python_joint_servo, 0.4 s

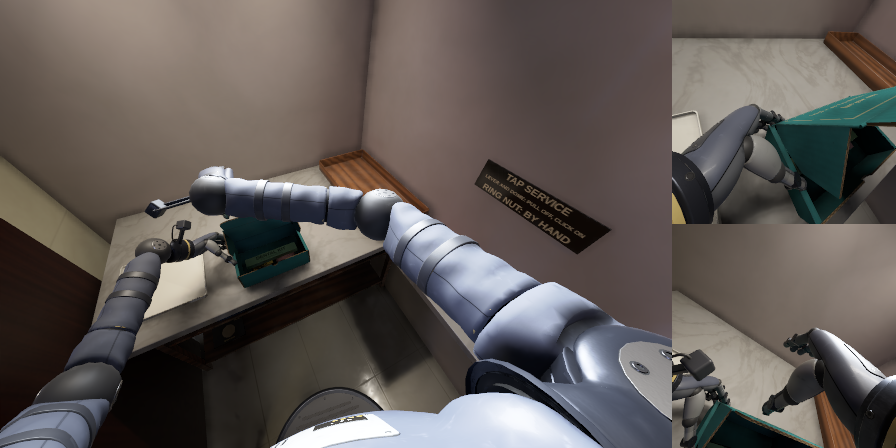R joints 74 -5 -79 72 14 -70 71, 662 158 1087, 41 8 -91, 90 16 41, 96, tips 15 -9 124, 21 102 125, 4 102 125, -12 103 121, -28 102 104. L joints 37 24 -24 56 75 -59 10, 643 186 871, -19 -72 -67, -97 5 22, 96, tips 16 9 124, 21 -102 126, 4 -102 125, -13 -103 122, -28 -102 104. Torso joints 780. Base. Camera 126 -21 1490, 65 -18 -74, -27 -96 0
right.servo_j([1.294, -0.079, -1.378, 1.250, 0.253, -1.223, 1.238])
right.gripper.move(0.096)
right.move_thumb(0.015, -0.009, 0.124)
right.move_index(0.021, 0.102, 0.125)
right.move_middle(0.004, 0.102, 0.125)
right.move_ring(-0.012, 0.103, 0.121)
right.move_little(-0.028, 0.102, 0.104)
left.servo_j([0.649, 0.427, -0.424, 0.982, 1.303, -1.025, 0.169])
left.gripper.move(0.096)
left.move_thumb(0.016, 0.009, 0.124)
left.move_index(0.021, -0.102, 0.126)
left.move_middle(0.004, -0.102, 0.125)
left.move_ring(-0.013, -0.103, 0.122)
left.move_little(-0.028, -0.102, 0.104)
torso.move(0.780)
base.move(0.000, 0.000, 0.000)

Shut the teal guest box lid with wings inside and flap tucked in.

right.servo_j([1.193, -0.008, -1.437, 1.462, 0.185, -1.333, 1.324])
right.move_index(0.021, 0.102, 0.126)
right.move_middle(0.004, 0.102, 0.126)
left.servo_j([0.645, 0.427, -0.423, 0.984, 1.302, -1.023, 0.168])
left.move_thumb(0.015, 0.008, 0.125)
